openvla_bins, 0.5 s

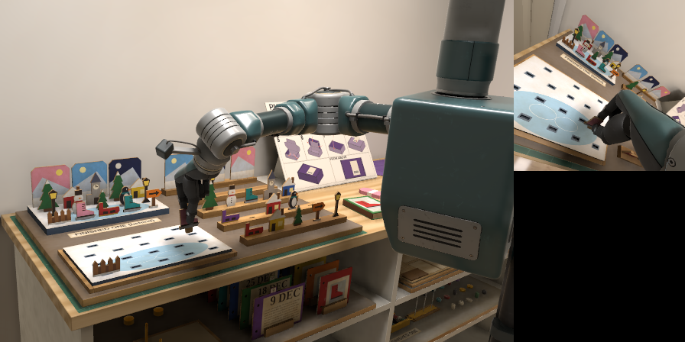R -142 94 1038, -5 96 27, -52 -26 82, 0, tips 15 38 124, 16 52 126, 6 45 63, -10 42 56, -22 42 51. Base. Camera 1280, 6 -96 -27

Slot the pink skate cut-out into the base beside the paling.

70 160 73 128 130 130 0 128 128 128 128 128 128 128 128 128 128 128 128 128 128 128 128 128 128
